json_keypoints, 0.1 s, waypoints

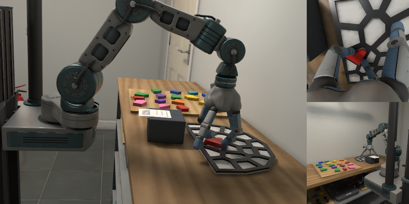R 535 -231 34, 0 0 -100, 66 -75 0, 32, tips 0 -25 158, 114 0 147, 0 26 158, -114 0 147. Base. Camera 187 -1038 359, 17 95 -26, 98 -15 9
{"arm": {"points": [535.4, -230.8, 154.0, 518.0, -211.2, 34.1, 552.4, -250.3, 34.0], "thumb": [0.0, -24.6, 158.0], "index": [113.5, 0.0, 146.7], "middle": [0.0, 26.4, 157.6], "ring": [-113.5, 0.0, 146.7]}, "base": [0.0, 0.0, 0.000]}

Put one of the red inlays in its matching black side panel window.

{"arm": {"points": [535.7, -230.9, 150.9, 523.0, -217.1, 30.9, 547.7, -244.6, 30.8], "thumb": [0.0, -21.3, 156.9], "index": [113.4, 0.0, 146.8], "middle": [0.0, 20.9, 155.8], "ring": [-113.4, 0.0, 146.8]}, "base": [0.3, 0.0, -0.001]}
